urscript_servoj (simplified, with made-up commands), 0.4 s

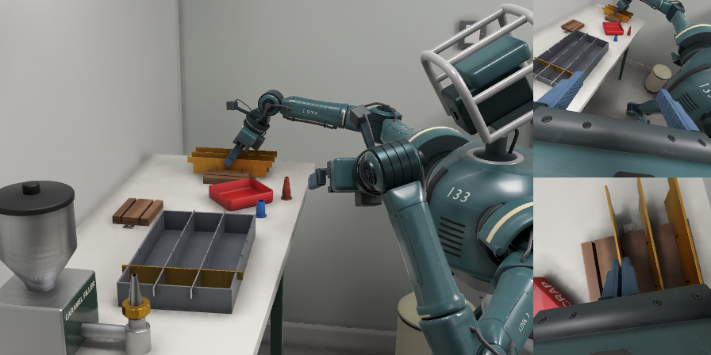R joints 67 91 -60 68 -90 63 -5, 441 -713 45, 53 -19 -83, -32 -95 1, 2. L joints 71 47 -16 111 -54 89 -17, 349 146 294, 1 -90 -45, -100 1 -5, 110. Torso joints 263. Base. Camera 674 1238 713, -16 -93 -34, -99 17 1
right: servoj([1.1741, 1.5885, -1.0508, 1.1857, -1.5699, 1.0917, -0.0825])
right: rq_move(249)
left: servoj([1.2356, 0.8288, -0.2860, 1.9426, -0.9421, 1.5526, -0.2945])
left: rq_move(0)
set_torso([0.263])
set_base([0.000, 0.000, 0.0000])

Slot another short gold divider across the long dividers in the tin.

right: servoj([1.2062, 1.5787, -1.0088, 1.1808, -1.6044, 1.1584, -0.0800])
right: rq_move(255)
left: servoj([1.2346, 0.8296, -0.2850, 1.9429, -0.9415, 1.5526, -0.2949])
